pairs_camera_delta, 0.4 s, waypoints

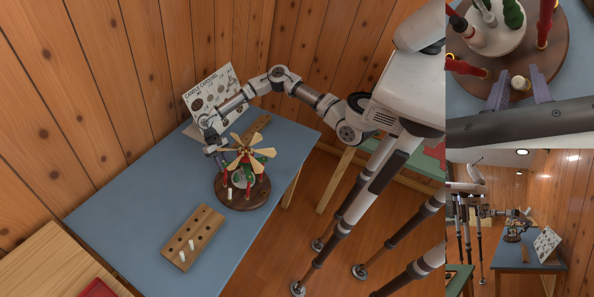R 8 81 1183, 38 89 24, -77 45 -45, 28. Base. Camera 990, 0 -70 -72

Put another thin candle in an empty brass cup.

position x=-20 y=-39 z=-21 grip=+6
